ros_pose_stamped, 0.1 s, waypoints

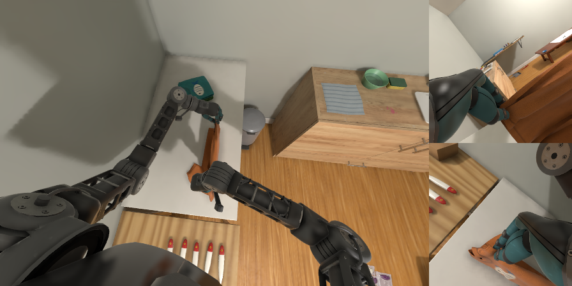R 252 81 151, 12 -29 -95, -35 88 -31, 0, tips 14 39 125, 22 51 126, 4 51 125, -13 47 121. L 552 197 135, 14 -37 -92, -35 85 -39, 1, tips 16 -34 125, 22 -50 126, 8 -50 126, -12 -47 122. Base. Camera 209 26 835, 32 17 -93, 47 -88 0
right_pose: {position: {x: 0.2522, y: 0.0809, z: 0.1510}, orientation: {x: -0.188, y: 0.969, z: -0.155, w: 0.031}}
right_gripper: {position: 0.0000}
right_thumb: {thumb_x: 0.0138, thumb_y: 0.0392, thumb_z: 0.1251}
right_index: {index_x: 0.0225, index_y: 0.0508, index_z: 0.1259}
right_middle: {middle_x: 0.0035, middle_y: 0.0508, middle_z: 0.1254}
right_ring: {ring_x: -0.0129, ring_y: 0.0471, ring_z: 0.1212}
left_pose: {position: {x: 0.5523, y: 0.1968, z: 0.1351}, orientation: {x: -0.188, y: 0.962, z: -0.197, w: 0.034}}
left_gripper: {position: 0.0014}
left_thumb: {thumb_x: 0.0163, thumb_y: -0.0339, thumb_z: 0.1253}
left_index: {index_x: 0.0220, index_y: -0.0503, index_z: 0.1257}
left_middle: {middle_x: 0.0075, middle_y: -0.0502, middle_z: 0.1263}
left_ring: {ring_x: -0.0123, ring_y: -0.0470, ring_z: 0.1218}
base: {forward: 0.0000, left: 0.0000, turn_left: 0.000}

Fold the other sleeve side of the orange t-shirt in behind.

right_pose: {position: {x: 0.2438, y: 0.1051, z: 0.1366}, orientation: {x: -0.188, y: 0.972, z: -0.139, w: 0.027}}
right_thumb: {thumb_x: 0.0192, thumb_y: 0.0753, thumb_z: 0.1067}
right_index: {index_x: 0.0182, index_y: 0.0294, index_z: 0.1152}
right_middle: {middle_x: 0.0044, middle_y: 0.0412, middle_z: 0.1198}
right_ring: {ring_x: -0.0128, ring_y: 0.0478, ring_z: 0.1211}
left_pose: {position: {x: 0.5434, y: 0.2176, z: 0.1216}, orientation: {x: -0.188, y: 0.961, z: -0.198, w: 0.034}}
left_gripper: {position: 0.0000}
left_thumb: {thumb_x: 0.0189, thumb_y: -0.0700, thumb_z: 0.1084}
left_index: {index_x: 0.0186, index_y: -0.0289, index_z: 0.1158}
left_middle: {middle_x: 0.0050, middle_y: -0.0389, middle_z: 0.1201}
left_ring: {ring_x: -0.0123, ring_y: -0.0477, ring_z: 0.1218}
base: {forward: -0.0007, left: -0.0003, turn_left: 0.000}
